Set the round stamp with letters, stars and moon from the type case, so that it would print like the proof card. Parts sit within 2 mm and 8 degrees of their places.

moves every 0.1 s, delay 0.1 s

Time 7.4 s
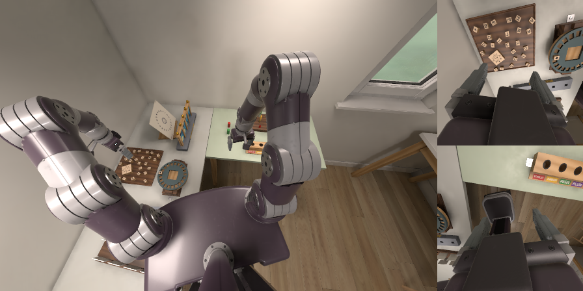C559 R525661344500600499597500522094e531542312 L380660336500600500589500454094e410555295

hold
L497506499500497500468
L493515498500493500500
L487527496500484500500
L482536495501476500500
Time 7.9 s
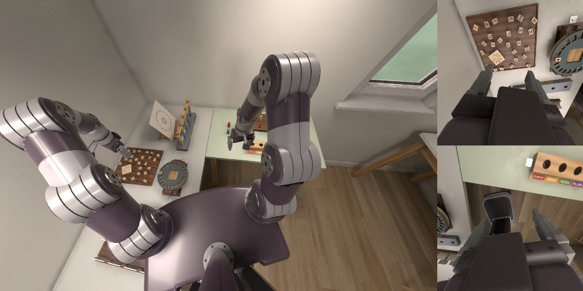C558 R525661344500600499597500522094e530542312 L378663335500600500591500459062e408557296

L477546493501470500500
L475551493501468500500
L477550493501469501500
L480543494501472501500
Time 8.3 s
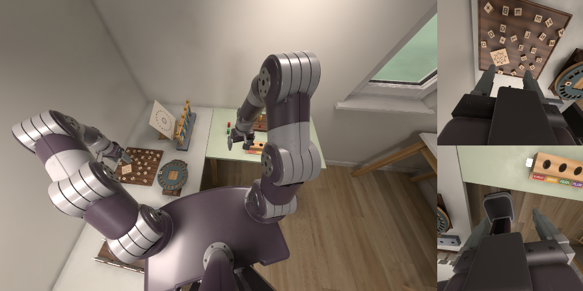C559 R525661344500600499597500522094e531542312 L369681333501600500600499498062e399571299

L486532495500477501500
L491520497500482501500
L496509498501489501500
L500502499
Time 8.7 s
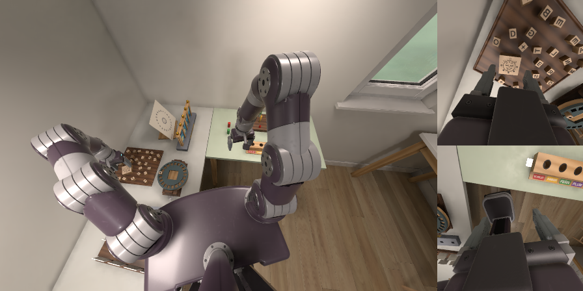C559 R525660344500600499597500522094e531542312 L362696332500600500595500532062e393583301

hold
hold
hold
hold
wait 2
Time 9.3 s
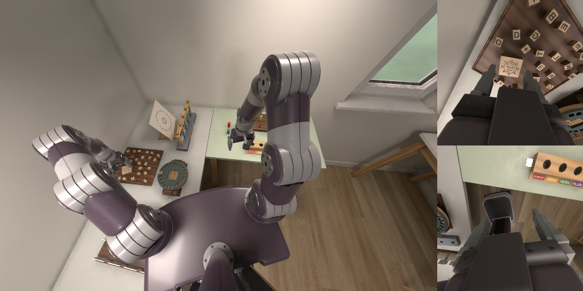C559 R525661344500600499597500522094e531542312 L362697331500600501594500535062e392584301

hold
L502507500
L502516500499500500500
L501519499
L500516499
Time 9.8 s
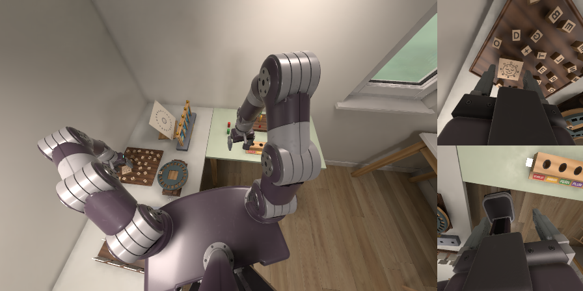C558 R525660344500600499597500522094e531542312 L362701332500600500594500535062e392587302

L501510499
L501504499
hold
L501499499500500501460
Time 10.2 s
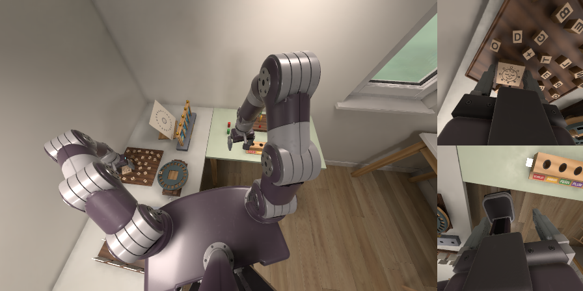C559 R525660344500600499597500522094e531542312 L362706331500600500594500535062e391591302

L501499500500500501460
L501499500500500500460
L501499499500500500490
L501498499500500500490
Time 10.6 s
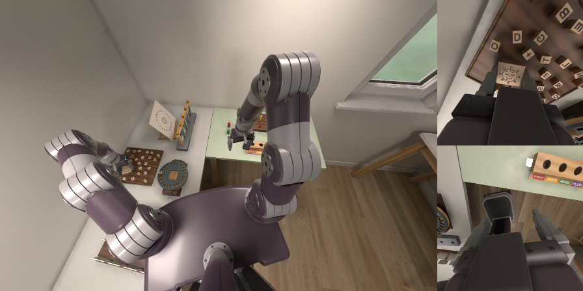C559 R525661344500600499597500522094e531542312 L362706332499600500594501535051e391591303

L501492499500500500490
L502483499
L507471498500497500500
L515462497500493500500
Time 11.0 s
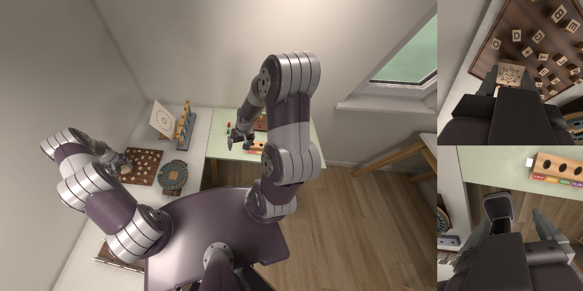C559 R525661344500600499597500522094e531542312 L363701331499600500593501536051e392588302

L527457495500487500500
L539460493500482499500
L548468491500479499500
L554478490500478499500
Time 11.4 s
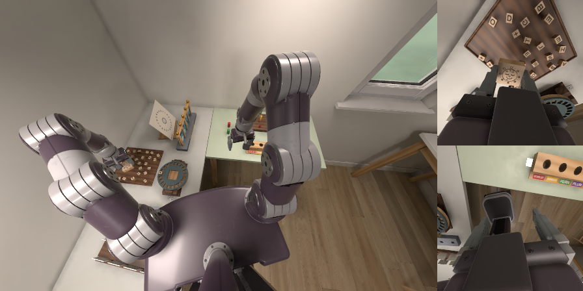C558 R525661344500600499597500522094e531542312 L375685329499600501584501554051e400571300

L557486490500477499500
L558491490500476498500
L559494490500476498500
L559497489500477499500
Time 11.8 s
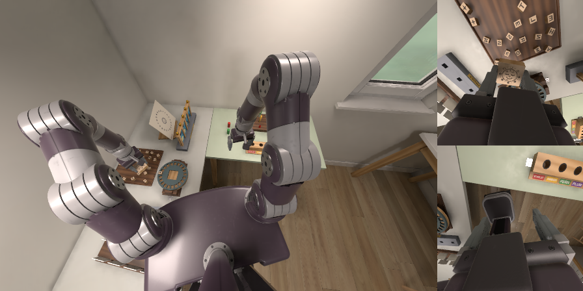C559 R525661344500600499597500522094e530542312 L398680325499600500561500579051e413560299

L559500489500477499500
L558502490500477499500
L553506491500477498500
L546510492501479498500
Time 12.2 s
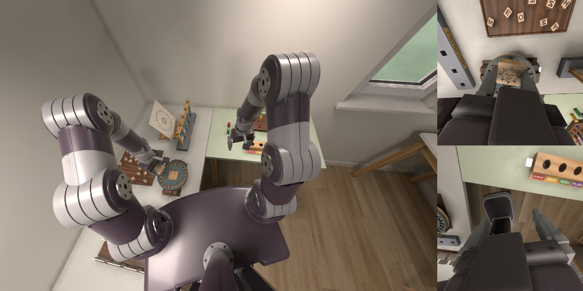C558 R525661344500600499597500522094e530542312 L422680321499600500532501595051e427556300

L533510494501484499500
L520507495500490499500
L510503497500495499500
hold
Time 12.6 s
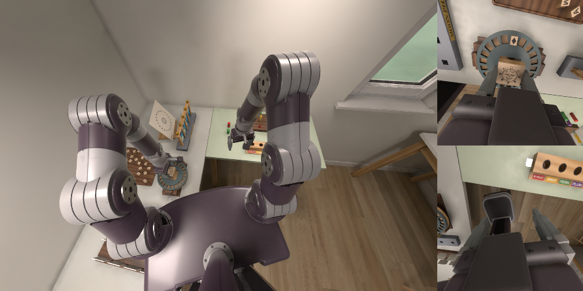C559 R525661344500600499597500522094e530542312 L433683319500600500513500599051e436558303

hold
hold
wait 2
L500500499
hold
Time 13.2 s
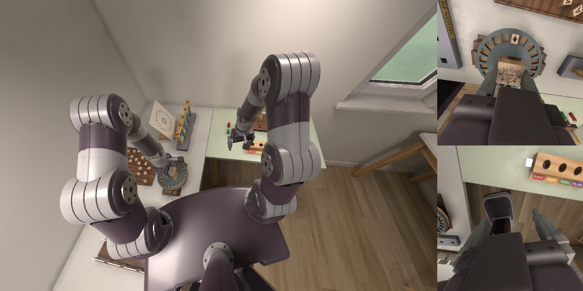C559 R525661344500600499597500522094e530542312 L434684319500600500511500599051e436558303

hold
hold
L501508498
L502516497499500501500
L501515497
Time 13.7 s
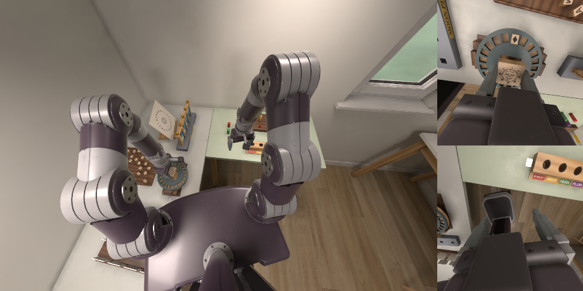C558 R525661344500600499597500522094e530542312 L434685319500600500511500599051e436559304

L500509499
R500499499 L500506499
L500504499
L500505498
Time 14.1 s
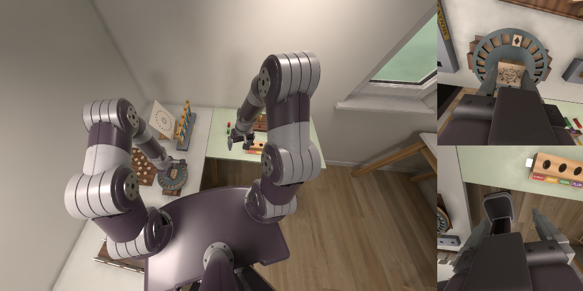C559 R525661344500600499597500522094e530542312 L435690318499600499511501599051e436564306

L499506499
hold
L500501499
hold
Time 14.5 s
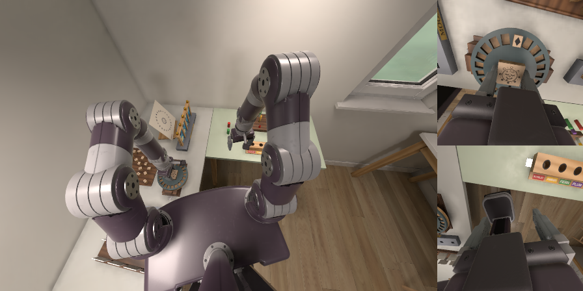C559 R525661344500600499597500522094e530542312 L435692318500600499511501599051e436566307

hold
L500501499500500500510
L500501499500500500507
L499498499
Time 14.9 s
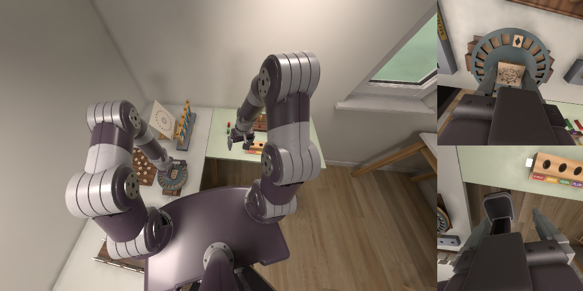C558 R525661344500600499597500522094e530542312 L435693318500600499511501599061e436566307

L499491499
Re500500499 L497484500500498500500e498486498
Re500501498 L484481506500492500500e489484498
L470481513500486500469
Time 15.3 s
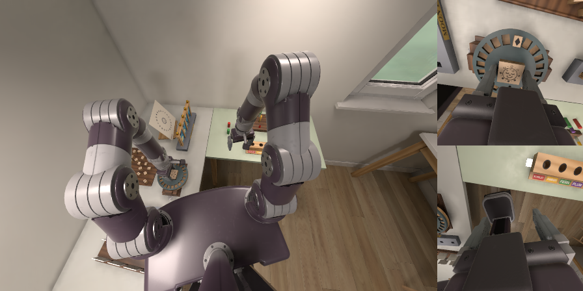C559 R525661344500600499597500522094e530542312 L434690318500600499510501599058e436563306

L462487521500482500500
L461493526501481500500
L464499531500480501500
L468503535500479501500
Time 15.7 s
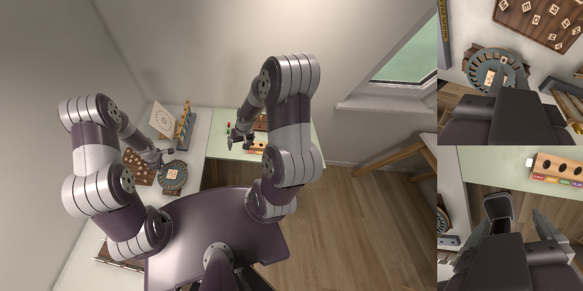C558 R525661344500600499597500522094e531542311 L420684327500600500487500599027e427560305

L474512536501481501500
L480521537501482501500
L486524537501482501500
L490522537501483501500
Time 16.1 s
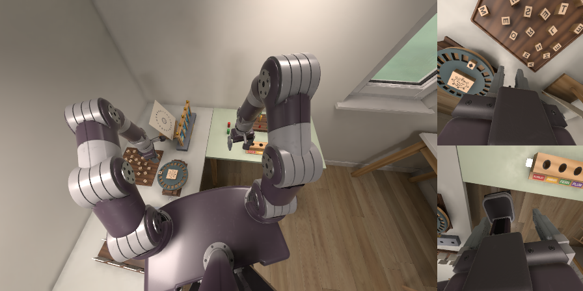C559 R525661344500600499597500522094e531542311 L409689342500600499459501591027e420570311

L494517530501487501500
L497511520501491500500
L499504510
hold
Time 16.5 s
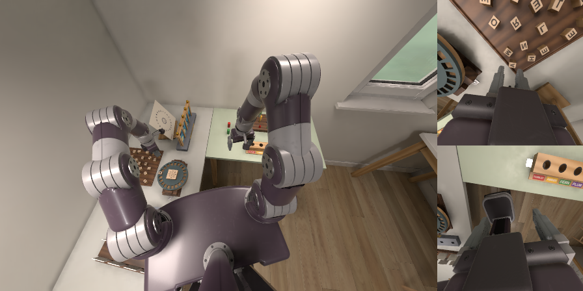C559 R525661344500600499597500522094e531542311 L406697354500600499442501581027e419581317

L501499500501500501500
hold
hold
L500508498
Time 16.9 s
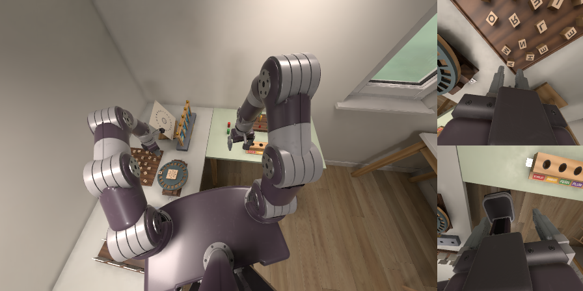C559 R525661344500600499597500522094e531542311 L406697355499600500441499581027e419582318

L499517497500500499500
L499519497
L500516499
L500510499
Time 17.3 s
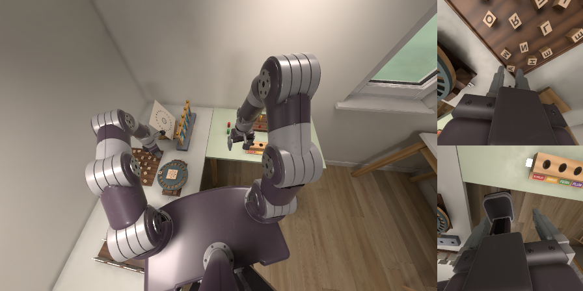C559 R525661344500600499597500522094e531542311 L405703355500600500441500581027e418587319

L501505499
hold
L500500499500500500473
L500499499
